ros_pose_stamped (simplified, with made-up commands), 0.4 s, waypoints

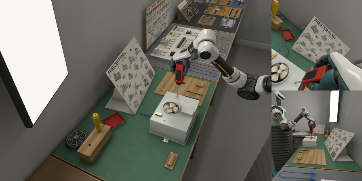R 505 -410 267, -3 -6 -100, 97 -26 -2, 35, tips 15 20 124, 21 70 125, 4 70 125, -12 70 121, -28 67 109. Base. Camera 503 530 927, 18 -74 -64, -98 -21 -3
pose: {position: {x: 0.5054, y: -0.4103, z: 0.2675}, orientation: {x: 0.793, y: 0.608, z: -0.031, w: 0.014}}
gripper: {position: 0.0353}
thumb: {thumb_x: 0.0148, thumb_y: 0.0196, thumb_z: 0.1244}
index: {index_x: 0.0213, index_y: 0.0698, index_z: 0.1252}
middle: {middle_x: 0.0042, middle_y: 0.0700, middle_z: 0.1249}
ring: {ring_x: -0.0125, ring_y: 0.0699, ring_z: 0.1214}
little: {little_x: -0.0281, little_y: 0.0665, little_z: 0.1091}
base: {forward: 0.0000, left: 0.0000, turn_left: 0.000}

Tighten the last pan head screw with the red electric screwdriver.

pose: {position: {x: 0.5050, y: -0.4104, z: 0.2629}, orientation: {x: 0.796, y: 0.604, z: -0.031, w: 0.013}}
gripper: {position: 0.0202}
thumb: {thumb_x: 0.0197, thumb_y: 0.0697, thumb_z: 0.1022}
index: {index_x: 0.0202, index_y: 0.0421, index_z: 0.1144}
middle: {middle_x: 0.0046, middle_y: 0.0543, middle_z: 0.1186}
ring: {ring_x: -0.0125, ring_y: 0.0645, ring_z: 0.1203}
little: {little_x: -0.0280, little_y: 0.0664, little_z: 0.1091}
base: {forward: -0.0002, left: 0.0000, turn_left: 0.000}
